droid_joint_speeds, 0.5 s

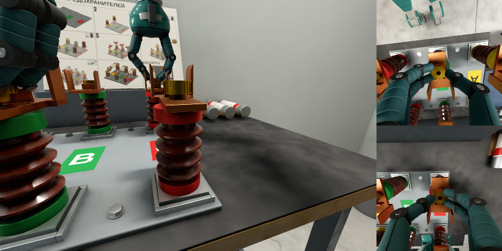R joints 123 57 -80 82 -76 94 -29, 572 -147 155, 1 -1 -100, -13 -99 1, 16, tips 0 -17 145, 12 15 146, -12 17 146. L joints 154 53 -104 123 -57 67 159, 350 39 150, 0 1 -100, 33 94 1, 19, tips 0 19 145, 12 -17 146, -12 -18 146. Torso joints 392. Base. Camera 180 -43 142, 85 -44 -29, -46 -89 0

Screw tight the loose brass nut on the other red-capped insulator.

[-0.06, -0.01, 0.13, 0.00, -0.06, 0.08, -1.35, 0.80, 0.000, -0.020, 0.004, 0.000, 0.018, 0.004, 0.000, 0.019, 0.003, -0.23, 0.04, 0.27, 0.00, -0.13, 0.18, -1.27, 0.96, 0.000, 0.003, 0.001, 0.000, 0.000, 0.000, 0.000, -0.001, -0.001, 0.000, 0.000, 0.000, 0.000]
